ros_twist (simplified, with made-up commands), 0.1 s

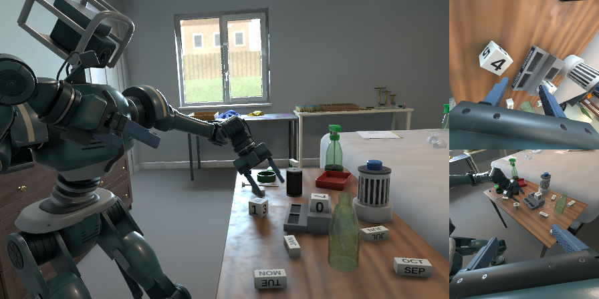R 383 -172 308, 23 81 -55, 97 -21 9, 110. L 482 258 99, 56 2 -83, 76 40 52, 65. Base. Camera 802 -580 401, -48 85 -20, 88 48 -5

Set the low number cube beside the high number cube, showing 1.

right_twist: {linear: {x: 0.000, y: 0.000, z: 0.000}, angular: {x: 0.00, y: 0.00, z: 0.00}}
right_gripper: {position: 0.110}
left_twist: {linear: {x: -0.073, y: 0.002, z: -0.003}, angular: {x: -0.86, y: 0.29, z: 1.13}}
left_gripper: {position: 0.065}
cmd_vel: {linear: {x: 0.000, y: 0.000}, angular: {z: 0.00}}
